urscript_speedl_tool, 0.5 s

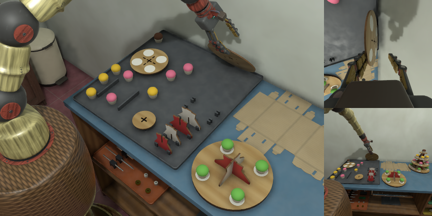R 198 901 1147, 54 84 5, 59 -42 69, 70. Base. Camera 1899, -5 74 67, 100 7 0

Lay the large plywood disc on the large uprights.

speedl(in_tool([0.002, 0.004, 0.000, 0.02, -0.09, -0.01]), a=5)
rq_move(119)
set_base([0.000, 0.000, 0.000])
